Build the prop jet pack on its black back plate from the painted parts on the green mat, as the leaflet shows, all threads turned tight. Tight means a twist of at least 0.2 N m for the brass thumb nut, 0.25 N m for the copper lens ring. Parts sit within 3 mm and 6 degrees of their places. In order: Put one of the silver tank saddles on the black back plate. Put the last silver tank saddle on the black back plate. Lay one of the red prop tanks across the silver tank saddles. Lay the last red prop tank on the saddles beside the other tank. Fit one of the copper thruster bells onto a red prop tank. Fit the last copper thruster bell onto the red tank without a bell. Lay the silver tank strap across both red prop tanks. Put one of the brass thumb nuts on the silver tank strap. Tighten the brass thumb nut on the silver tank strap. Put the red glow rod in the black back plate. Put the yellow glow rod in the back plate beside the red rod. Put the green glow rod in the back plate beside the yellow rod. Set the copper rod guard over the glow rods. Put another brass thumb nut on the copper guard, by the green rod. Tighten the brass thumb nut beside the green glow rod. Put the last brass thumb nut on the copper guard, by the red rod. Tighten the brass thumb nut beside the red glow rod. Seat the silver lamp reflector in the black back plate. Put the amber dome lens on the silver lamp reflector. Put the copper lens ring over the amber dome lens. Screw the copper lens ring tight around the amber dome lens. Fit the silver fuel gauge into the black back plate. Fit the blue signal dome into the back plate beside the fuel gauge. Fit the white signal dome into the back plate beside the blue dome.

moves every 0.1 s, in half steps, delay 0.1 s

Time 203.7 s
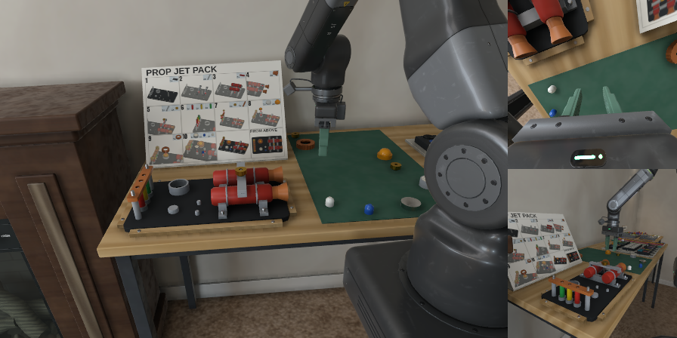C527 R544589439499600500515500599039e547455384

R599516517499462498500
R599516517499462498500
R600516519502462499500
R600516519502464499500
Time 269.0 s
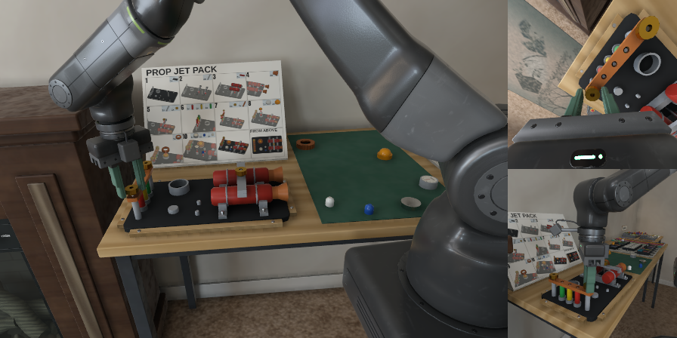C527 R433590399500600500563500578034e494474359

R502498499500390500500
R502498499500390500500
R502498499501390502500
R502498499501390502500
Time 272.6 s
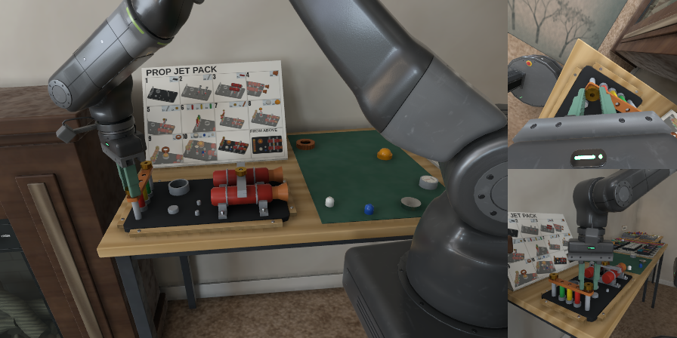C527 R433590399500600500444500583025e494474359

R501498497500610500500
R502498499500610500500
R502498499500610500500
R502498499500610500500
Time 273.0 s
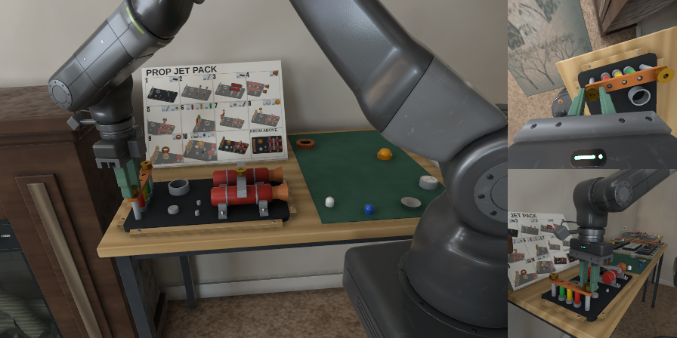C527 R433590399500600500513500599025e494474359

R502498499500610500500
R502498499500610500500
R502498499500610500500
R502498499500610500500
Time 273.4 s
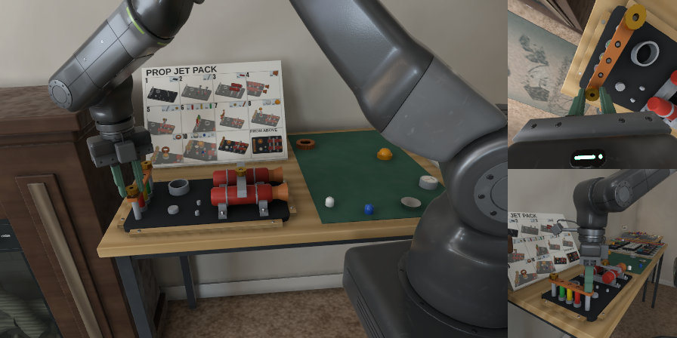C527 R433590399500600500588500548025e494474359

R502498499500610500500
R502498499500610500500
R502498499500610500500
R502498499500610500500
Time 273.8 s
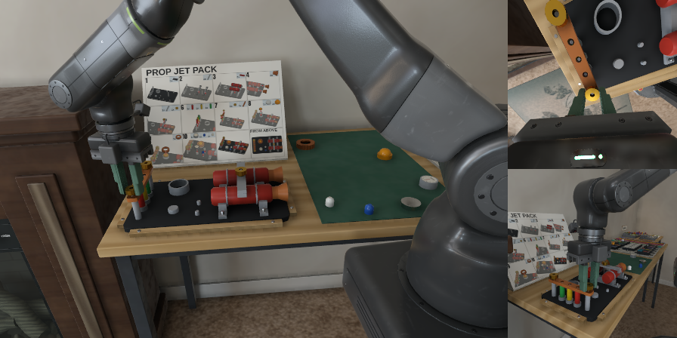C527 R433590399500600500594500467025e494474359

R502498499500610500500
R502498499500610500500
R502498499500610500500
R502498499500608500500
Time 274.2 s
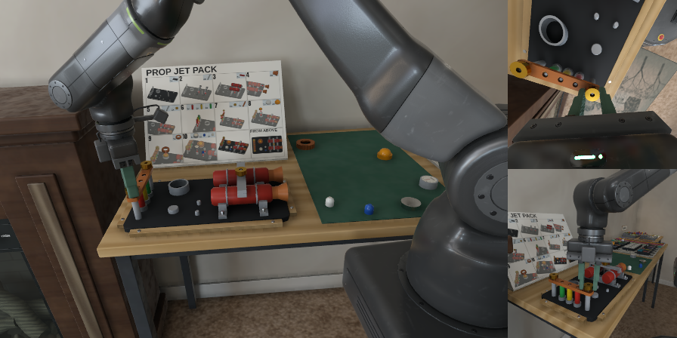C527 R433590399500600500539500408025e494474359

R502498499500574500500
hold
hold
R502498499500500500500
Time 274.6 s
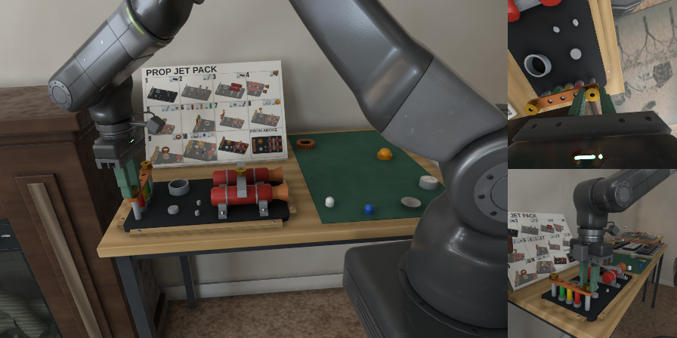C527 R433590399500600500486500401025e494474359

hold
R502498499500500500510
R502498499500500500508
hold
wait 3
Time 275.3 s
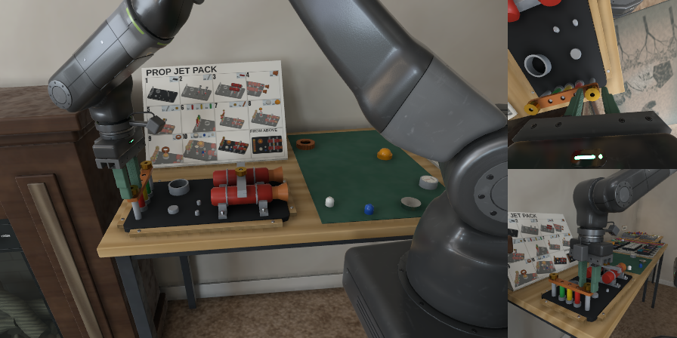C527 R433590399500600500486500401033e494474359

R501498497500498500500
R501498497500462500500
R502498499500418500500
R502498499500396500500
R502500499500392500500
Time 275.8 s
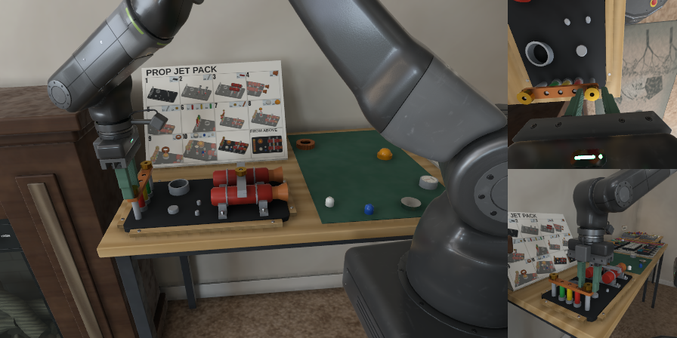C527 R433590399500600500507500400033e494474359

R502500499500390500500
R504498499500390500500
R504498499498390501500
R502498499498390501500
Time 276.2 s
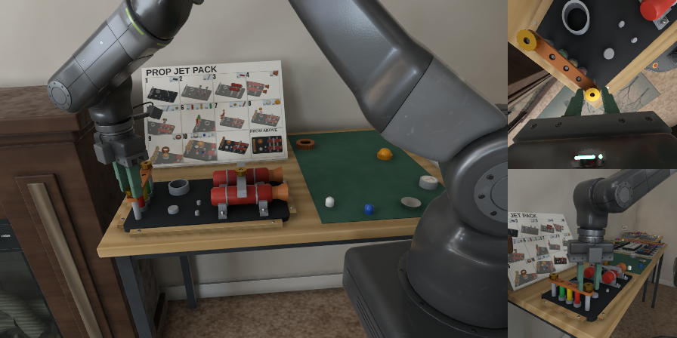C527 R433590399500600500584500445033e494474359

R502498499500390500500
R502498499500390500500
R502498499500390500500
R502498499501390502500
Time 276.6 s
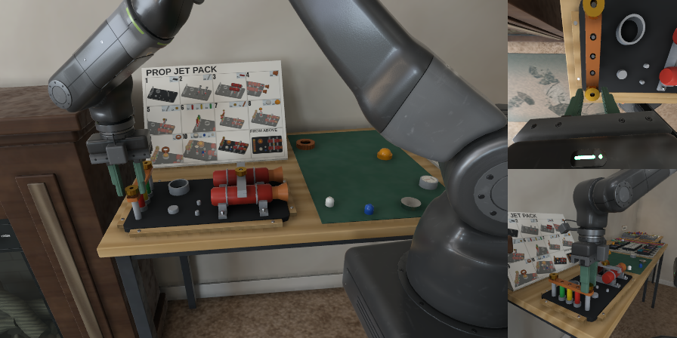C527 R433590399500600500597500526033e494474359

R502498499501390502500
R502498499500390500500
R502498499500390500500
R502498499500390500500
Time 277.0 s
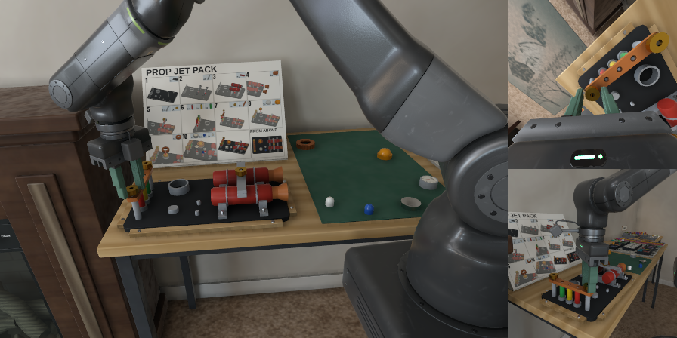C527 R433590399500600500545500589033e494474359

R502498499500390500500
R502500499500390500500
R502498499501390502500
R502498499501390502500
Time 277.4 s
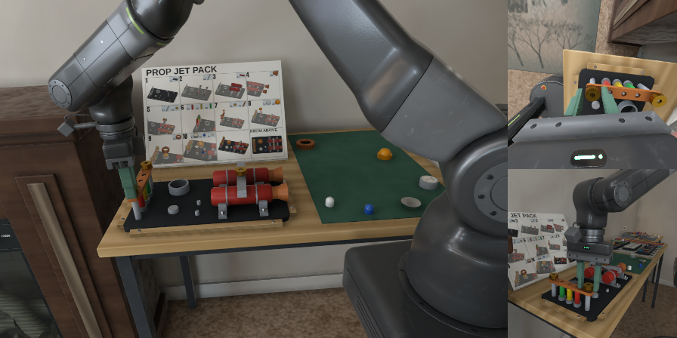C527 R433590399500600499464501593033e494474359

R502498499502390499500
R502498499502390499500
R502498499500390500500
R502498499500390500500
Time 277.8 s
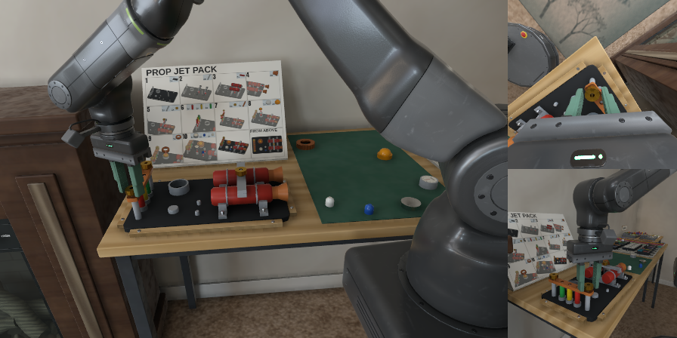C527 R433590399500600500411500545033e494474359

R502498499500390500500
R501498497500390500500
R502498499501390502500
R502500499499394503500
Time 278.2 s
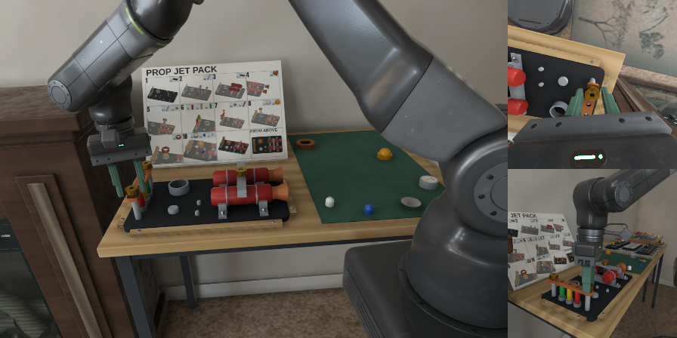C527 R433590399500600500411501455033e494474359

R504498499500428500500
R502498499500472500500
hold
hold
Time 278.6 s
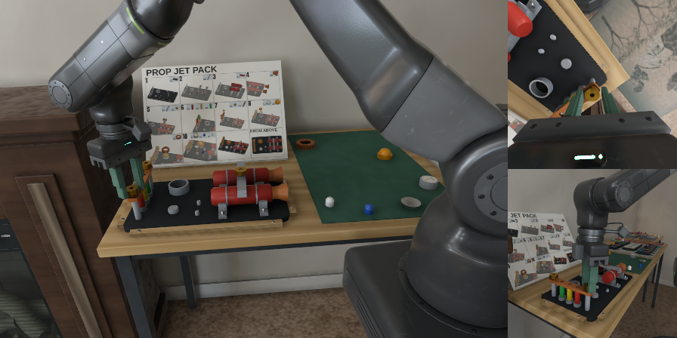C527 R433590399500600500446500416033e494474359

R502498499500500500466
hold
hold
hold
hold
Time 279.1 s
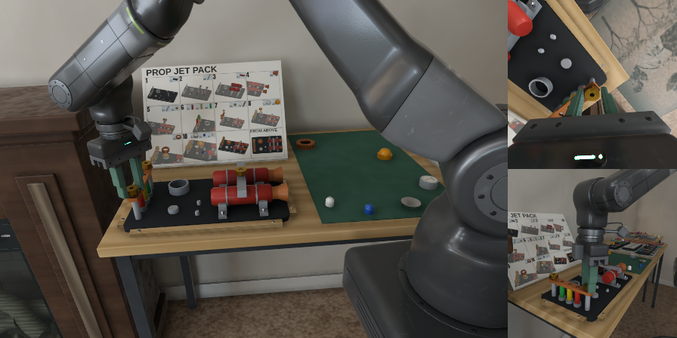C527 R433590399500600500446500416024e494474359

hold
R502498499500504500500
R502498499500538500500
R502500499500582500500
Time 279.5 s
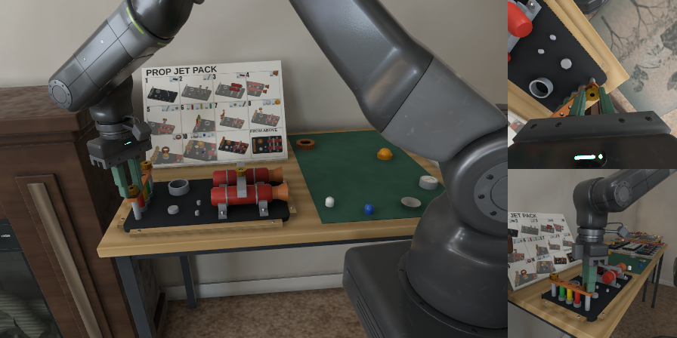C527 R433590399500600500445500416024e494474359

R502500499500604500500
R502500499500608500500
R502500499500610500500
R502500499500610500500
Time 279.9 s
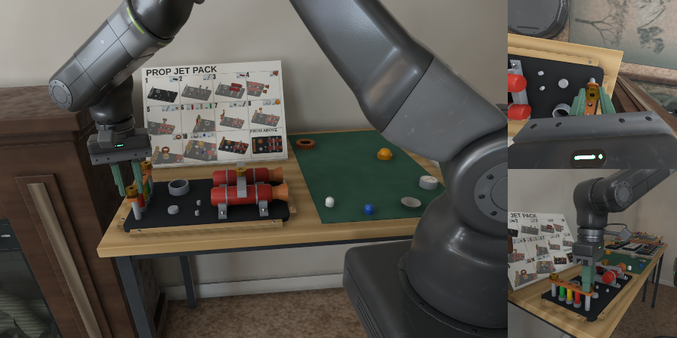C527 R433590399500600500402500482024e494474359

R502500499500610500500
R501500497500610500500
R501500497500610500500
R501500497500610500500
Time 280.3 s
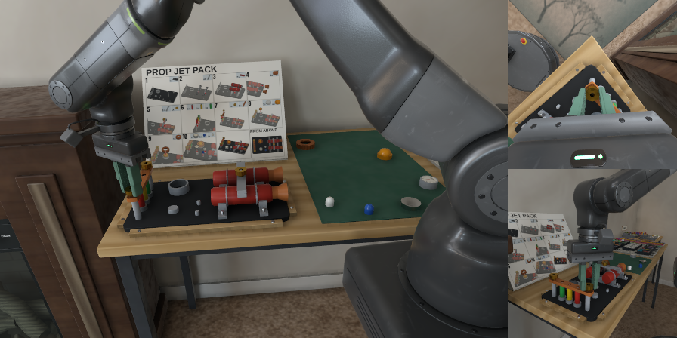C527 R433590399500600500421500561024e494474359

R502500499500610500500
R502500499498610501500
R502500499498610501500
R502500499500610500500
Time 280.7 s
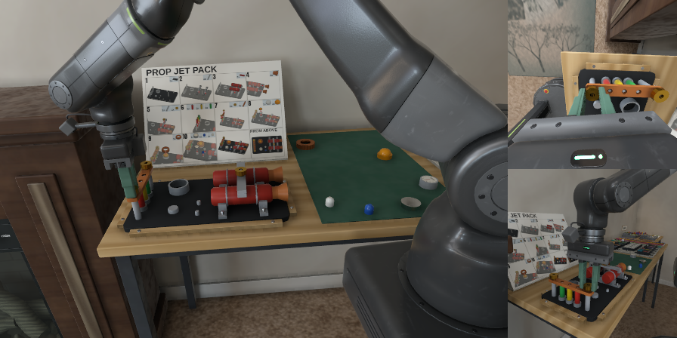C527 R433590399500600500492500600024e494474359

R502500499500610500500
R502500499500610500500
R502500499500610500500
R502500499500610500500
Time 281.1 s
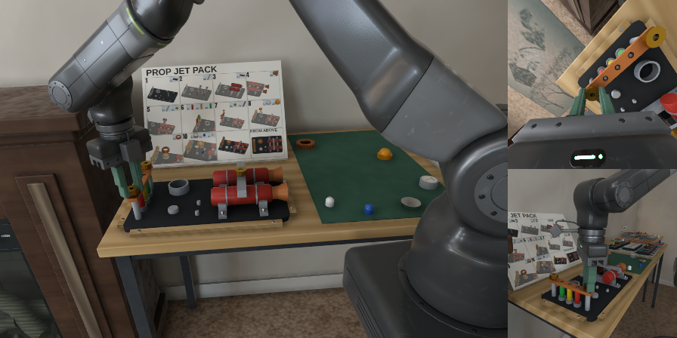C527 R433590399500600500569500573024e494474359

R502500499500610500500
R502500499500610500500
R502500499500610500500
R502500499500610500500
